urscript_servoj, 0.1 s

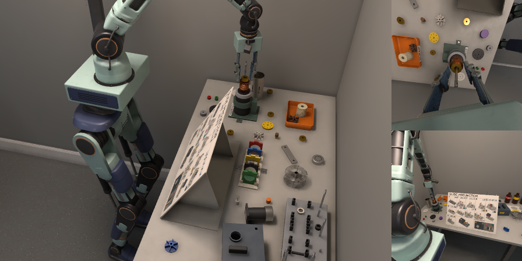R joints -19 34 12 100 -9 47 99, 475 240 187, 0 0 -100, -90 -44 -1, 43. Torso joints 426. Base. Camera 697 -1123 1109, -22 71 -66, 95 30 0
servoj([-0.3401, 0.5913, 0.2013, 1.7458, -0.1514, 0.8143, 1.7290])
rq_move(175)
set_torso([0.426])
set_base([0.000, 0.000, 0.0000])

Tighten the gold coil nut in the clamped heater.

servoj([-0.2533, 0.6047, 0.3152, 1.7447, -0.2376, 0.8256, 1.2892])
